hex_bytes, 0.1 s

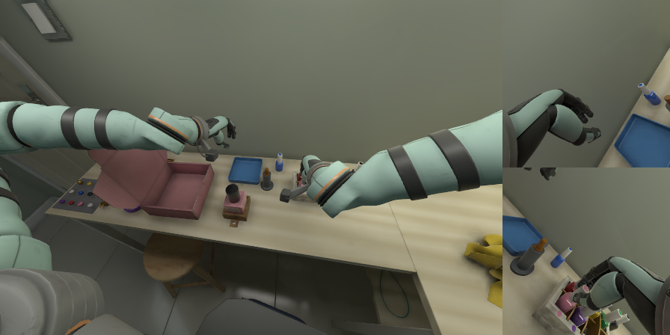R 121 383 290, 2 97 25, 11 -25 96, 10, tips 13 27 105, 18 49 106, 3 50 105. L -90 313 385, 16 94 30, -43 34 -83, 20, tips 13 -23 105, 18 -56 106, 3 -55 105. Base. Head 19 36. Camera 474, -6 75 66, 100 8 0

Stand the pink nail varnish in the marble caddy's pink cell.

800800800800800800FFF800800800800800800800800800800800800800800800BFF800800800800800800800800800800800800800800
